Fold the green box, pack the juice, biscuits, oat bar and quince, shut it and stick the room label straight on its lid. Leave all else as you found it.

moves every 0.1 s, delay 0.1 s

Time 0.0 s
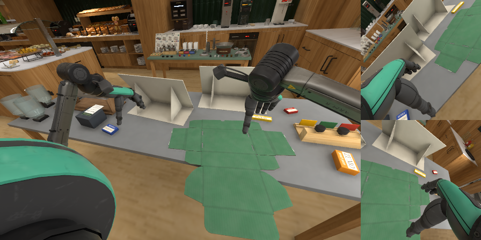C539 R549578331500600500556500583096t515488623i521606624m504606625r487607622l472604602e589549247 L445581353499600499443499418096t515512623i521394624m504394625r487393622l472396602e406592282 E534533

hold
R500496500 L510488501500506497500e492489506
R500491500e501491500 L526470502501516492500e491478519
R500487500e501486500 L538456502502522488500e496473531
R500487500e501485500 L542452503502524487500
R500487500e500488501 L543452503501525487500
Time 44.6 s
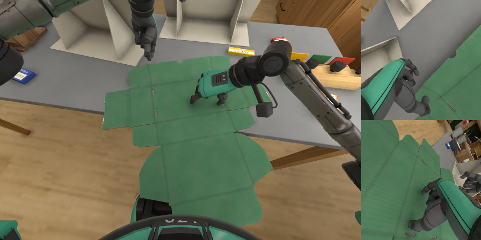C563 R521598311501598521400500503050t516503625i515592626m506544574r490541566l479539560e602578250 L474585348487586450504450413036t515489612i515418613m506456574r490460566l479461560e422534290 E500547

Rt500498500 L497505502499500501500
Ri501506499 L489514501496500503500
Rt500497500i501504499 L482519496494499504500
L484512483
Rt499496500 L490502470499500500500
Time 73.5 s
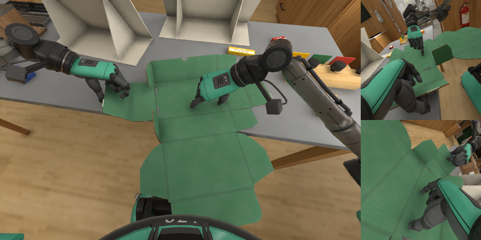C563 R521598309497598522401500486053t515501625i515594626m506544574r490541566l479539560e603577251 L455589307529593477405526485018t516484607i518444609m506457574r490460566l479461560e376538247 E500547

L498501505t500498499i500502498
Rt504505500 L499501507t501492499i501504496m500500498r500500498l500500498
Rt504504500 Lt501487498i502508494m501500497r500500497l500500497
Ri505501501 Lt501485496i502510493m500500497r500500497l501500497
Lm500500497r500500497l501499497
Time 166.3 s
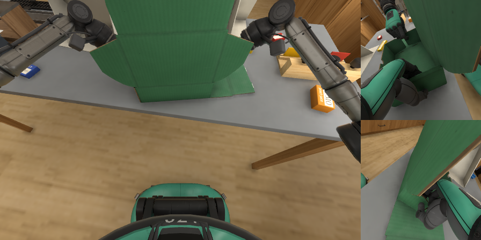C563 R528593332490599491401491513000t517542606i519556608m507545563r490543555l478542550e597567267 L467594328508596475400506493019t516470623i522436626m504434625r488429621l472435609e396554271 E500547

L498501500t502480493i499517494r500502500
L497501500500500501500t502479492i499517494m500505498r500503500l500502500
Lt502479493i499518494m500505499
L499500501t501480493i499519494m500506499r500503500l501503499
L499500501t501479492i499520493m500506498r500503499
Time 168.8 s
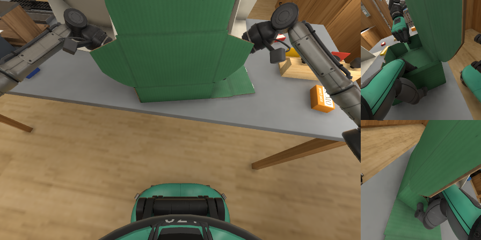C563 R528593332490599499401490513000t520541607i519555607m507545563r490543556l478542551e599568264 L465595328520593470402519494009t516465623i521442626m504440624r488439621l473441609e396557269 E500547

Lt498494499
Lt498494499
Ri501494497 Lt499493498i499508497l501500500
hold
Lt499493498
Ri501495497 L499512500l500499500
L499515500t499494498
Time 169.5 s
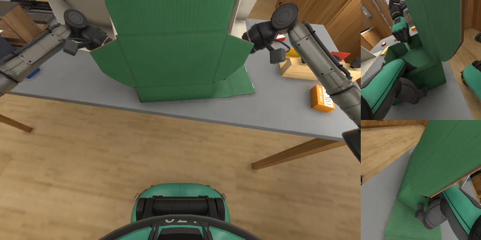C563 R528593332490599499401490513000t519541607i519555607m507545563r490543556l478542551e599568264 L465595328520594471402519494010t516466623i521443625m505440624r488439621l474441609e396557269 E500547

L499516500t500494498i500507498l499500500
L498517500
L498518499
L498518499
L498518499l501501500
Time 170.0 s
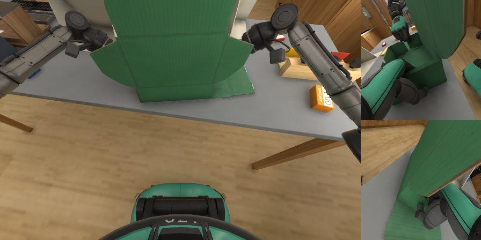C562 R528593332490599499401490513000t519541607i519555607m507545563r490543556l478542551e599568264 L465596329520594473402519495008t517466623i521446625m505440624r488439621l472441609e396558270 E500547

hold
L498517499
Ll501501500
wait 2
Rt500504498i501496498 L498515498l501501500
R500501502t500501499i500499499 L498513498
Rt500499500i500501500 L498511498
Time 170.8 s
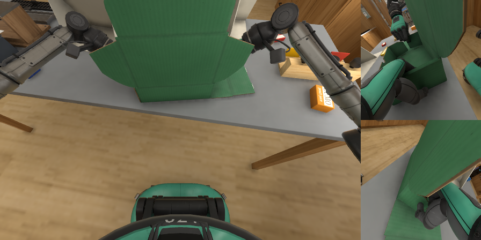C562 R528593332490599499401490513000t519541607i519555607m507545563r490543556l478542551e599568264 L465597329520594474402519495009t517467623i521446625m505440624r488439621l472443609e396558269 E500547

R500500502t500498500i500501500 L498510499
R499498501501498502500t500498500i500502500
R499496500502496504500t500497500i500503500 Lt499492498i500505498m499501500l501501500
R499495500503495505500t500492501i499506500m500499502r500499502l500499501
R499495500503495506500t499487500i498511500m500499506r500498504l500499503
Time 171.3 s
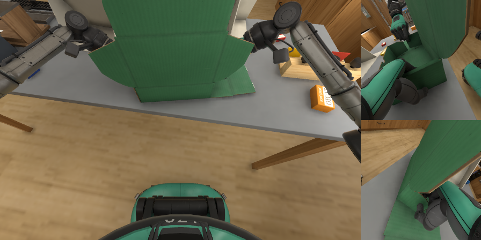C563 R528591331485599501401485508001t519537607i519560607m507545563r490543556l478541551e600569263 L465596329520594473402519495008t517466623i521446625m504440624r488439621l472444609e396558269 E500547

R499495499503495507500t498485500i498515500r500497505l501498506
R499495499503495507500t496483502i497517504m500500506r500499506
R498495500503495506500t496486505i498514507m500500506l501500502
R496496500503495506500t497489505i499508505r500501503l500500502
R487498499503495505500r500500502
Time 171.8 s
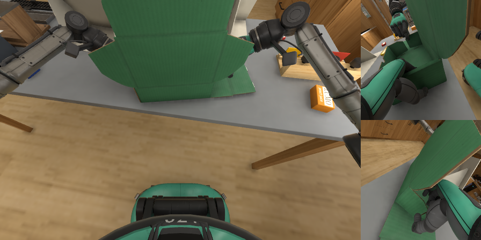C563 R527588331474596505404474498034t515514611i515582613m507544573r490541563l479540556e600570262 L465596329520594473402519495008t517466623i521446625m504441624r488439621l472445609e396558269 E500547

R478499498502496504500m500500501r500500502l500499503 Lt500492498
R476501500l500500502
R482502503500499501500t501500500r500499501 Ll501501500
R502503509l501500501
R521501516
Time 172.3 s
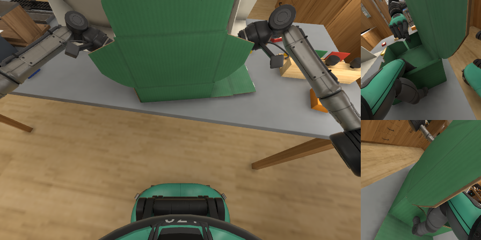C563 R518588331470595506405470494037t515511612i515582613m507544574r490540566l478539559e596572264 L465596329520594473402519495008t517466623i521446625m504441624r488439621l472445609e396558269 E500547

R527501525
R518501531
R499501527
R481501517
R468501508
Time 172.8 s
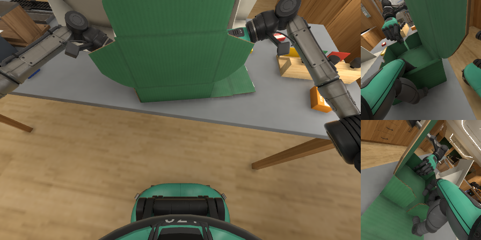C563 R523588342469595506405470494037t515511612i515582613m507544574r490540566l479539560e590569271 L465596329520594473402519495008t517466623i521446625m504441624r488439621l472445609e396558269 E500547

R468498504
R494488500e502494503
R522480497
R526483497 Lm500501500
hold
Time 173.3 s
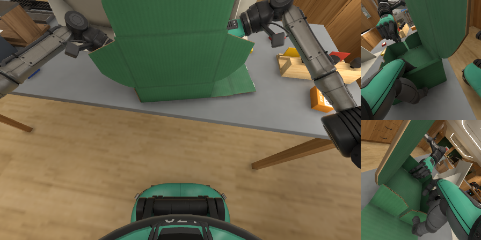C563 R523582342470595507405470494037t515511612i515582613m507544574r490540566l479539560e591567272 L465596329520594473402519494008t517466623i521446625m504441624r488439621l472445610e396558269 E500547

Lt499491497
hold
hold
Li499506498
R501501502
R501502502
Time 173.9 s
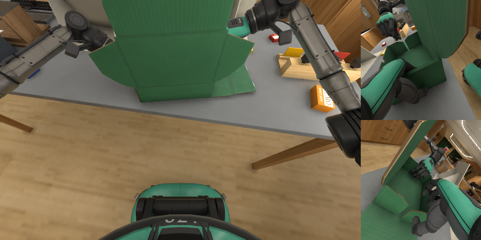C563 R523582342470595506405470494037t515511612i515582613m507544574r490540566l479539560e592567271 L465596329520594473402519495007t517466623i521445625m504442624r488439621l472445610e396558269 E500547

Lt500492498
hold
hold
L499508499t500490497i500507498
L499506499t500487496i500509497m500501500r500501500
L499504499t500486496
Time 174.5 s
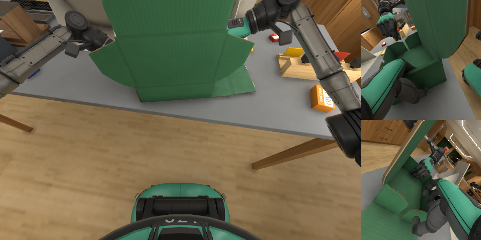C563 R523582342470595506405470494037t515511612i515582613m507544574r490540566l479539560e592567271 L466596328520594473402519494007t516466623i521446625m504442624r488439621l472445610e396558269 E500547

L499503499t500485495i499510496m500502499l501501499
L498503499r500501500
Lt501485495i499511496m500502500
Li499511496l501500500
L499504498
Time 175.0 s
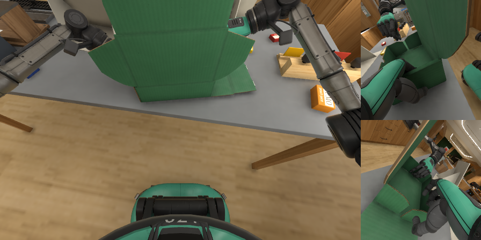C563 R523582342470595506405470494037t515511612i515582613m507544574r490540566l479539560e592567271 L465596328520594471402519494005t516465624i522446626m504444624r488441621l472445609e396557269 E500547

hold
hold
L495504501497502500500t502482494i499513495m501501499r500501500
L491504504497504500500t502480493i498514495m501502499
L488504506497506500500t502479492i498516494m500503499
L489504506497505500500r500501500
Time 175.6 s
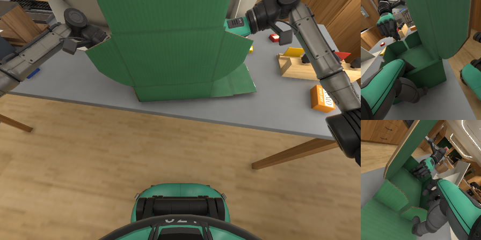C563 R523582342470595506405470494037t515511612i515582613m507544574r490540566l479539560e592567271 L463596329519594470402519498004t517464624i521445626m505444624r488442621l472444609e398557271 E500547

L492504503497503500500l500501500
hold
L498504500r500502500
hold
R501500500 Lt501484494i500512495m500502499r500501500l501501500
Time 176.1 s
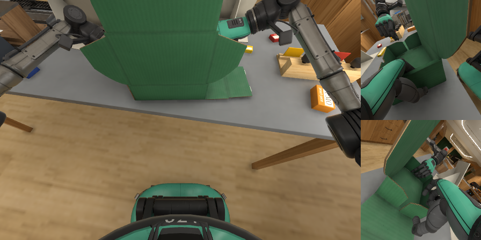C563 R523582342470595506405470494037t515511612i515582613m507544574r490540566l479539560e592567271 L461596330518594469402519502004t516464624i521446626m504445624r488443621l472445609e399557272 E500547

R508498498499500499500 L500503499497499502500t500495499i500504499m500501500r500499500l500501500
R517496495499501498500 L501502499497499504500t500501500i500499500m500499500r500498500l500499500
R522495493498501497500 L501501499497499505500t500501500i499499500m500498500r500497500l500498500
R523495492498501497500 L502500499498499506500t500501500i499498500m500498500r500497500l500498500
R522495492498501497500 L503499499498498506500t500502500i499498500m500497500r500497500l500497500
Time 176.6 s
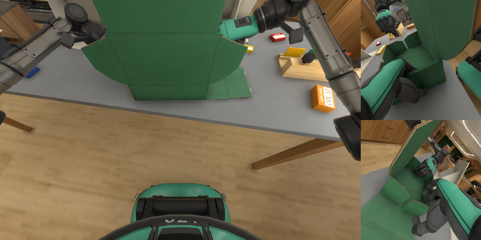C563 R529581340472596505404472495037t515511612i515582613m507544574r490540566l479539560e595566269 L462595330514594469401515501008t516467624i521444626m504444624r488442621l472444610e399556272 E500547

R522495492498501496500 L503498499499499505500t500505499i500492499m500494500r500494500l500494500
R522495492498501496500 L503498498499499505500t500511500i500485500m500488501r500489500l500487500
R522496492498500497500 L503499498500499505500t500515500i501483499m500484501r500486501l501486500
R521499492498500497500 L503500499500499506500t499517500i501483499m500483501r500482500l500481500
R521503493498501497500 L503500500500499506500t499517500i500484499m500482500r500483500l499480500
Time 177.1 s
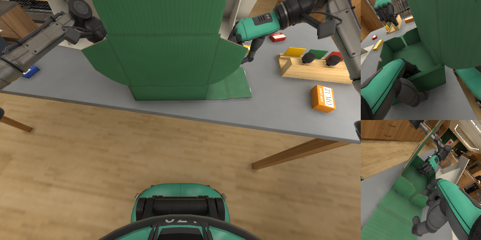C563 R542578335478598502402478497037t515511612i515582613m507544574r490540566l479539560e602563264 L463595329504595468400504499037t516480624i521427626m504428625r488427622l472429610e400554274 E500547

R520506495 L503500499500499506500t500516500i500484500m500483500r500484500l501484499
R520510495499500498500 L503500498500499505500t500509500m500489500
R519513496499500498500 L502501499501499504500l501496498
R517514496499500498500 L501502500i500499500
R514517498 L501503500500500501500
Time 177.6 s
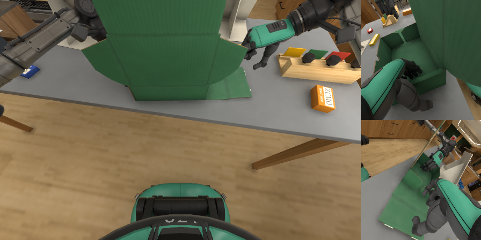C563 R552583333482598501402482499037t515511612i515582613m507544574r490540566l479539560e606563260 L464595329496595469400495497073t515497624i521409625m504409625r488409622l473410609e400553274 E500547

R511521499 L501504500500500502500
R510523500e503502494 L501505499r499500500l499496499
R509521500 L500506499499500502500
R506513501
Lm501500500r498498501
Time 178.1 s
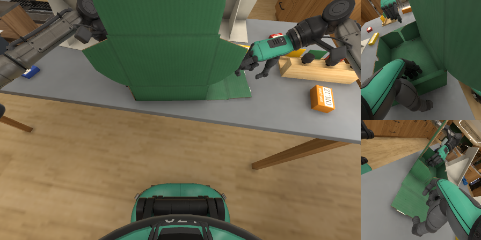C563 R558593332482598500402482499037t515511612i515582613m507544574r490540566l479539560e607565257 L464596330495595469400494497073t515497624i521409625m504409625r489410621l473408608e401553275 E500547

hold
R500500500
L499506499499500502500r497497501
L499509499
L499511499
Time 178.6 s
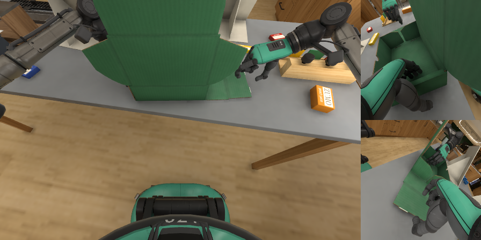C563 R558594332483598500402483499037t515511612i515582613m507544574r490540566l479539560e607565257 L464596330496595470400494497073t515497624i521409625m504409625r489410621l472408608e401554275 E500547

L499513499
L499514499r496496501
Lm499500500
Lr495495501
Lr495494501
Lm499499501
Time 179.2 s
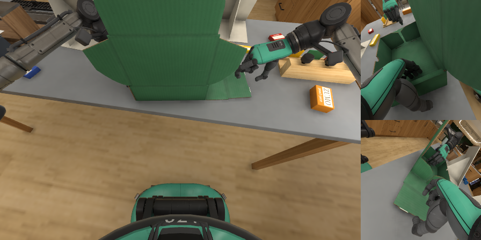C562 R558594333483598500402483499037t515511612i515582613m507544574r490540566l479539560e607565258 L465596330497596471400496497072t515497624i521409625m504410625r489411621l472408608e400554275 E500547

R500502502 Lr495493502
R499509504499500498500 L499515500r494493502
R498516506499500496500 Lr494492502
R497521507499500495500
R497521507500500495500 L498516499m499498500r494491501
R498514505 Lr493490501
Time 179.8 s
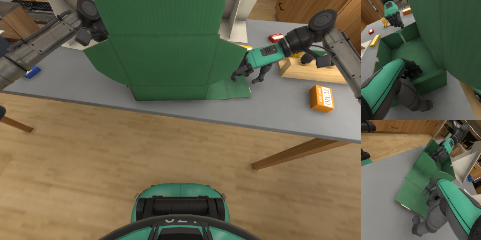C562 R557601334489599499401489499037t515511612i515582613m507544574r490540566l479539560e605566259 L465596330498596471400497497072t515497624i521409625m504410625r489411621l472408608e400554275 E500547

hold
Lr493490501
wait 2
R496502502 Lr493489501
R492502502 Lr492489501
R489501502
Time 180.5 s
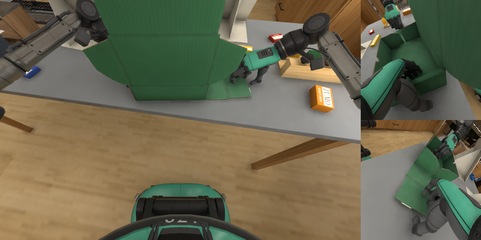C562 R556602335490599500401490499037t515511612i515582613m507544574r490540566l479539560e605567260 L464596330498596472400497497073t515497624i521409625m504409625r488410621l472408608e400554275 E500547

R489501502t500500501 Lr492488500
R492501502
R495501502499500501500
R497499502499500506500 Lr492487500
R498496502499500511500t500504499 Lm500499501r491487500
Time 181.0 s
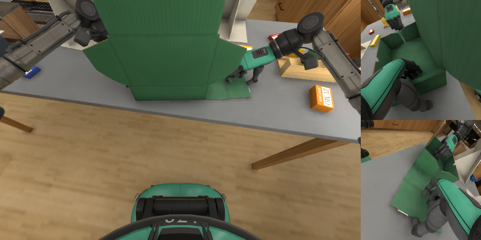C562 R553601335490599500401490499039t515508613i515582613m507544574r490540566l479539560e604567261 L464596330498596472400497497073t515497624i521409625m503409625r488410621l472408608e400554275 E500547

R500494502500500513500 Lr491487500
R500492502500500513500t499505499 Lm501500500r491486500
R499491502499500512500t499505498
R497489502499500510500t499506498
R493485502500499504500 Lr491485500
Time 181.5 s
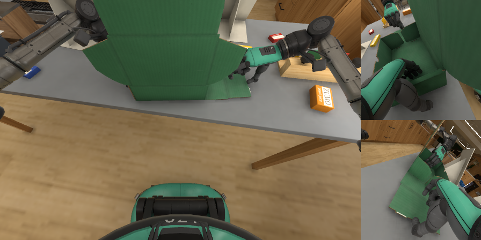C562 R553597335469595499405469500039t515508614i515582613m507544574r490540566l479539560e604569259 L464596330498596472400497497073t515497624i521409625m504409625r488410621l472408608e400554275 E500547

R488481502500499497500t499507498
R483481502500500490500
R479485501499500485500t499508497 Lr491483499
R481489502499500483500t499508497
R487494501500499485500 Lr491483499
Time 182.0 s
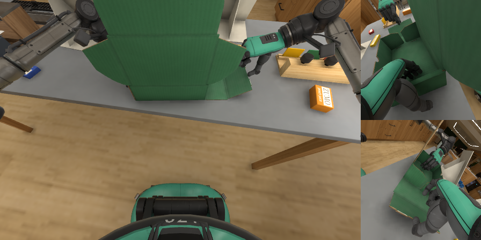C562 R549588335480598500402480500037t515510613i515582613m507544574r490540566l479539560e604566262 L464596330497596472400496497073t515497624i521409625m504409625r488410622l472408608e400554275 E500547

R508505500500499495500e506494498
R528515500499499507500t500501500
R534520501499500515500t501496502 Lr490485499
R524523502499500519500t501495502 Lr490486499
R513523503500500520500
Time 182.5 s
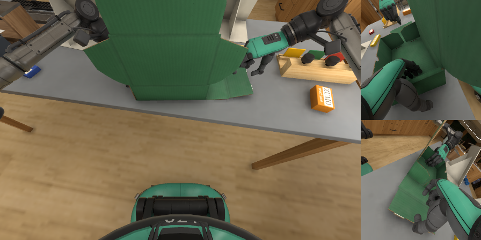C562 R556592334480598500402480499034t515514612i515582613m507544574r490540566l479539560e606565259 L464596330498596472400497497073t515497624i521409625m504409625r487407621l472408608e400554275 E500547

R505522503500500518500 L500516500
R502515502499501511500t500499500 Lr493492500
R500507502499500505500 Lm499501500r494495501
Lr494496501
Lr495497502
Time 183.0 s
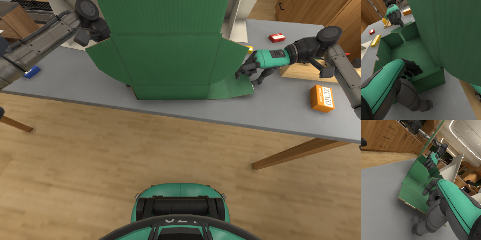C562 R557598334459591499409459499036t515511612i515582613m507544574r490540566l479539560e605570257 L464596330498596472400497497073t515497624i521409625m504409625r485402621l472408608e400554275 E500547

Lr496498502
R496501502 L499517499r496500502
R491501502 L499517498r496500502
R489502502 L499517498r496501502
R490502502500500501500 Lr496502502
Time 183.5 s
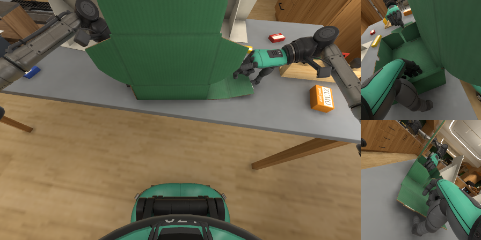C562 R555598334459591499409459499036t515511612i515582613m507544574r490540566l479539560e604570257 L465596331499596472400498496073t515497624i521409625m504409625r486403622l472408608e400554275 E500547

R493502502 Lr497503501
R497501502 Lr497504501
Lr497505501
Lr497506502
Rt500503496i500497496 Lr497506502
R497498502499500499500t501505494i501495494 L497517497m501499500r497507502
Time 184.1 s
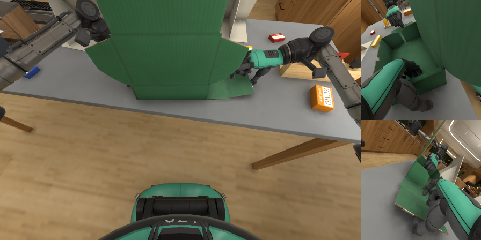C562 R552598334458591500409458499036t515511612i515582613m507544574r490540566l479539560e603571257 L465597331499596472400498497072t515497624i521409625m504410625r487404621l472408608e400554275 E500547

R494495501499499498500t501505495 Lr498508503
R493493501497498498500t501504498i501496498 Lm501498501r498508503
R495492502495498499500t501505499i501495500 Lr498509503
R495491503494497499500i500495500 Lm499500500r498509502
R495492502493497498500t500499500i501495500 Lr498510502
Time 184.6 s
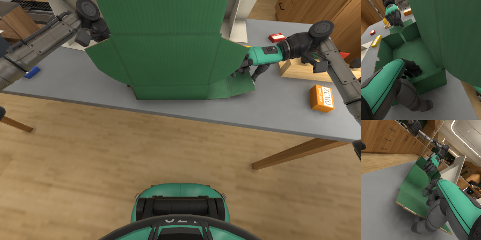C562 R550595334460592494408460499025t517519607i517574608m507544574r490540566l479539560e602569260 L465596331499596472400498496073t515497624i521409625m505409626r487405621l472408608e400555275 E500547

R494492502493497496500i500495500 Lr498511502
R495493502493498495500i500495500
R495494502493498495500i500495500 Lr498511502
R496496502493497495500i501495500 Lr499512502
R496497502493497495500i501495500
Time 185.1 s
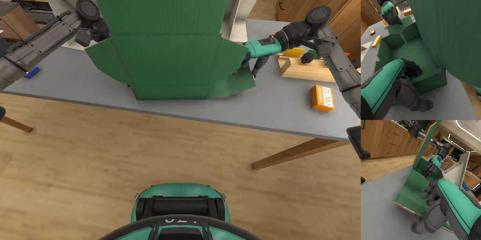C562 R548591333467593482406466499023t517517607i517566608m507544574r490540566l479539560e598566267 L465597331499596472400498497073t515497624i521409625m504409625r487406621l472408608e400555275 E500547

R496498502493498495500i501495500 Lr499513502
R497499502494499495500i500495500
R499501502496499495500i500495500 Lr499514502
R501502501i500495500
R502502501i501495500 Lr499515502
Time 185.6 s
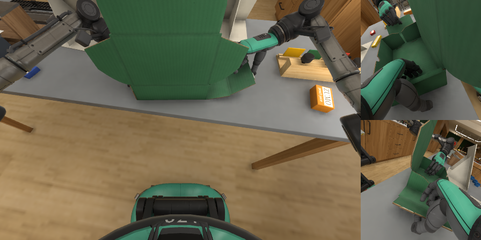C562 R548590333475593472403474499019t517517607i518559608m507544574r490540566l479539560e596564270 L465597331499596472400498497073t515497624i521409625m504410625r487406621l472408608e400554275 E500547

R503502501i501495500
R502502502i501495500 Lr499516502
R501502504t500503499i500499499 L495518497
R500501507500500499500t500508498i501496496m500500498r500501498l500500498 Lr499516502
Rt501514497i502492494m500500497r500500497l500500497 Lr499516502
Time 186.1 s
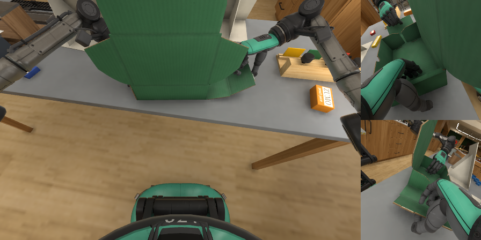C562 R549591333475593472403474499015t516518607i519553607m507544574r490540566l479539560e595564271 L465597331499596473400498497073t515497624i521409625m504410625r487407621l472408608e400555275 E500547

Rt501515496i502489493m500500497r500500497l501500497
Ri502493496m500500497r500500497l501500497 Lr499516502
Rt501514496i502489495m500500497r500500497
Rt502512495i503487493m500500497r500500497l500500498
Rt502512494i503486492m500500497r500500497l500500498 L494518496r499517501
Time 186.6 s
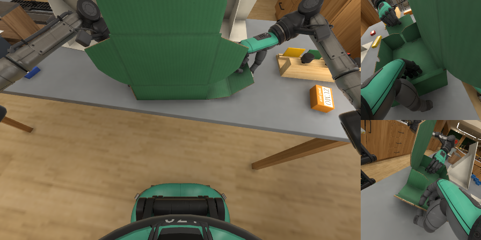C562 R549590334476593472403475499000t517531607i520548605m507544569r490540561l479539555e595563271 L465597331499596473400498497073t515497624i521409625m504409625r488408622l472408608e400555275 E500547

R498502502t502512492i504485489m500500497l500501498
Rm500500497r500501497l500501498
hold
Rm500501498l500501498
Lm501500500
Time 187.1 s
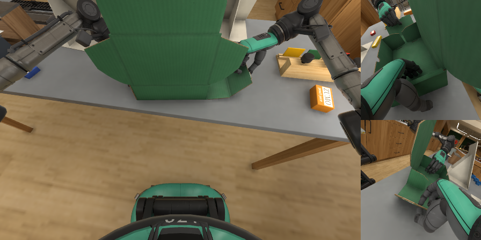C562 R549591334476593472403474498000t517533608i520548607m507545564r491541557l478541551e595563271 L465597331499596473400498497073t515497624i521409625m504409625r488408622l472408608e400555275 E500547

Rm500501498r499501499l500501499
R496494501500500496500 Lr498517501
R490481501500500491500
R483472501500500486500t501510492r500502499l500501500e499483511
R477470501500500485500 Lm499500500r499517501
R473473501500500485500
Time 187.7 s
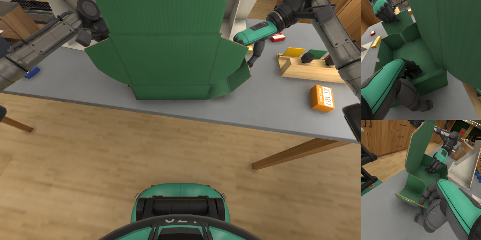C563 R543581334491596472401490498000t517533607i520548607m507545562r490543556l478542551e594558275 L466596331499596473400498497073t515497624i521409625m504409625r487408621l472408608e400555275 E500547

R470477501500500485500
R467481501500500486500i504484487
R464485501500501486500
R462490501500501486500
R461495502500501486500
